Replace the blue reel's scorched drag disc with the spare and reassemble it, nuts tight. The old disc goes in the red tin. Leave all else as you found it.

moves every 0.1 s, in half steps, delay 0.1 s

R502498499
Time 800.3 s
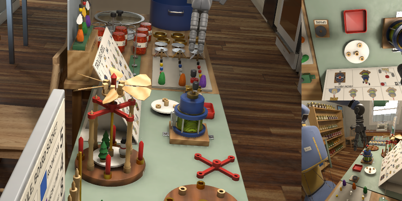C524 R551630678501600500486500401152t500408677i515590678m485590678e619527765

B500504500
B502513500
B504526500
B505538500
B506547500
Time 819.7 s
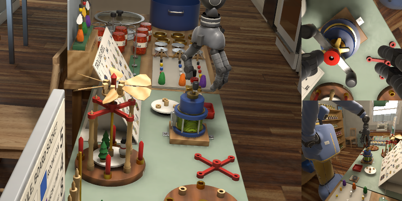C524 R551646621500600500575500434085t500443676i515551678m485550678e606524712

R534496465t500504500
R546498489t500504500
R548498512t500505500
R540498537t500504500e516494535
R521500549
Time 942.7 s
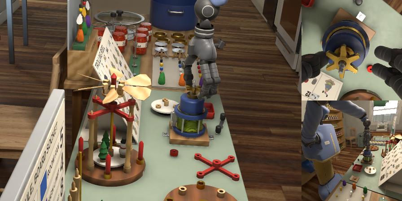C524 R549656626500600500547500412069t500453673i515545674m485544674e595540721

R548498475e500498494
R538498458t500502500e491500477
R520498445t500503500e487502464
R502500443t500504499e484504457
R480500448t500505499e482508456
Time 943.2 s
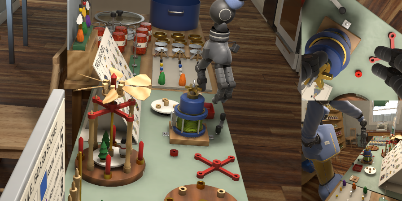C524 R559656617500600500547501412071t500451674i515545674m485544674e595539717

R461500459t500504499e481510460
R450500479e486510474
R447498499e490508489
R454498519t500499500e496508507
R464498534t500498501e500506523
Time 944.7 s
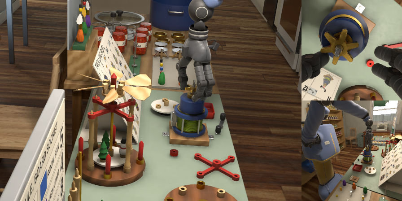C524 R543656621500600500547500412069t500453673i515545674m485544674e593540715

Rt500501500
hold
hold
R507500504500484500500t500506493i500495492m500495492
R513504507500466500500
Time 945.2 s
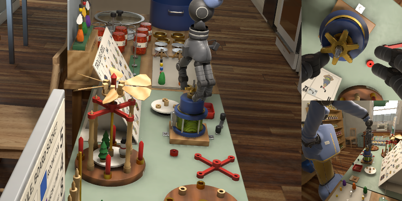C524 R544656622500600500549500413068t500454673i515544674m485544674e593540716

R512506509500460500500t500505493i500495493m500495493
R510506509500458500500t500503495i500495492m500495492e509492506
R510506511500458500500t500502497m500495494
R508504510500462500500t500502497i500496496m500496496
R502504507500476500500t500502497i500496499m500496499
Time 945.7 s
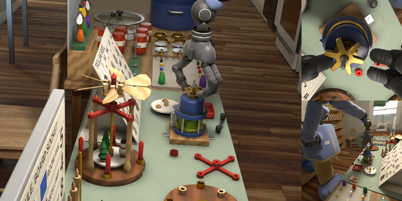C524 R546658625500600500578500438050t500461663i515534661m485534661e596538718

R497504503t500503496i500496499m500495499
R496502501t500504498i500494500m500495500
R498498501t500504499i500495500m500495500
R498496501t500504500i500495500m500495500
R498496501i500495500m500495500
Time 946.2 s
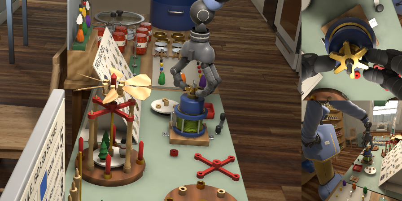C524 R545659626500600500582500443038t500466659i515528660m485527660e596538719

R498498500t500506500i500498500m500495500
Ri500500499m500495500
Rt500505499m500495500
Rt500499499m500495500
Rm500495500
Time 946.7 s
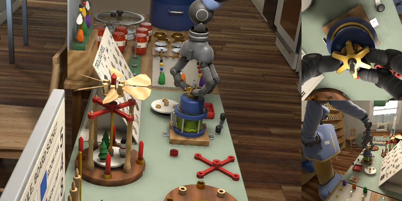C524 R545659627500600500582500443029t500472659i515528660m485520660e596538719

Rt500501500m500500499
Rt500506498i500496498m500498498
Rt500510496i500493497m500495497
Rt500511495i500491496m500492496
Rt500507497i500494498m500494498
Rt500507497i500493498
Rt500508496m500493497
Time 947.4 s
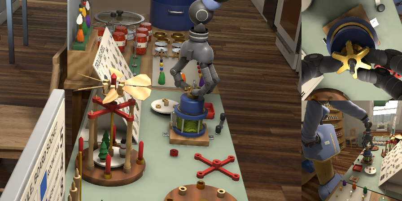C524 R545659627500600500582500443026t500474658i515526659m485518659e596538719

Rt500509496i500492497
hold
Rt500511496i500490497m500491497
R502496499500508500500
R502496499500516500500
R500496498502518500500
R500498500502518500500
R502498499500518502500
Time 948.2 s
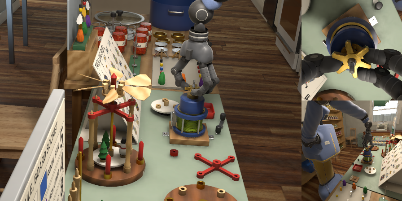C524 R545659627500600500577500436025t500474659i515525660m485518660e595539719

R502498500500518502500e497504503
R502498500500518500500
R502498500500520500500
R502498500500520500500
R502498500500518500500
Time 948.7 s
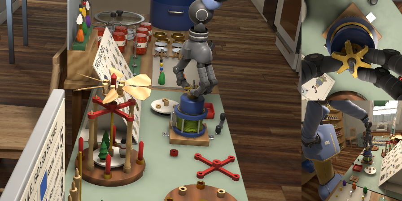C524 R544659627500600500565500424024t500474659i515524660m485518660e595540720

R502498500500520500500
R502498500500520500500
R502498500500520500500t500511495m500490495
R502498500500518500500
R502498500500514500500
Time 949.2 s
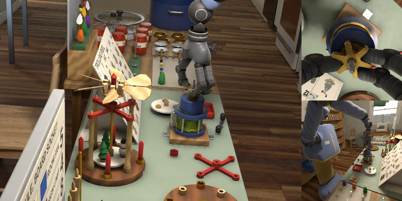C524 R544659627500600500551500414024t500474659i515524660m485518660e594542721

R502498500500510500500
R502498500502508500500
R502498500502508500500
R502498500500508500500
R502498500500508500500e500502502
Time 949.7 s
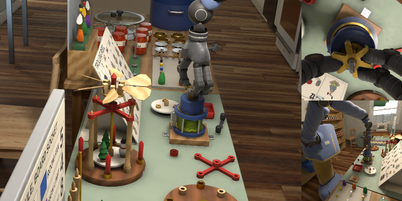C524 R544659627500600500544500410024t500474659i515524660m485518660e593543721

R502498500500508500500
R502498500500510500500
R502498500500510500500
R502498499500498500500
hold
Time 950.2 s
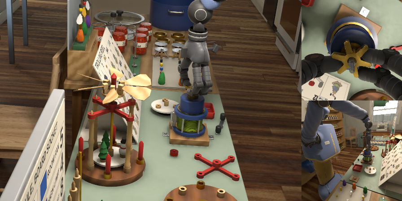C524 R544659627500600500539500408024t500474659i515524660m485519660e593543721

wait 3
Rt500508496i500495498m500492496
Rt500503499i500498500m500497499
Rt500499500i500501500m500501500
R502494499t500498500i500502500m500502500
R502478499t500497500i500503500m500503500
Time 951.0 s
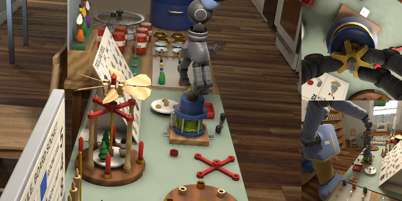C524 R544659627500600500542500409026t500473659i515524660m485520660e593543721

R504458499t500496500i500504500m500504500
R513444505501498502500t500496500i500505500m500508500
R526450513502490500500t500499500i500502500
R547478525500476500500e529478532
R565508535500466500500i500499500
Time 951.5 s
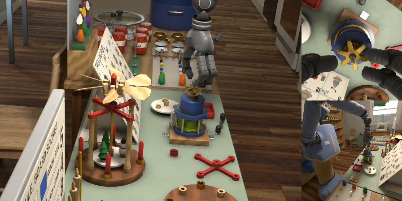C524 R547649629500600500544500410037t500469659i515530660m485527661e598537723

R572532543500460500500
R570550541500456498500
R567564538502456499500
R560572532502456499500e499524535
R553580528500456498500e493530529
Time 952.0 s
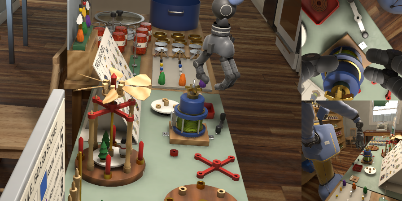C524 R565659640499600500574501433037t500469659i515529660m485529661e603538737

R544584524500456498500
R532586519500460500500
R524584512500466500500
R513568505500480500500e473538501
R506548500500492500500
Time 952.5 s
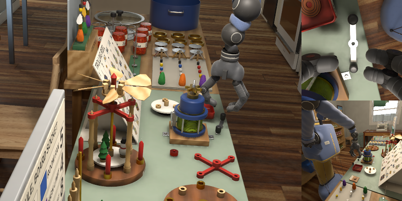C524 R575683646500600500594500466037t500469659i515529660m485529661e597549741

R505522497
R502506499
hold
hold
hold
hold
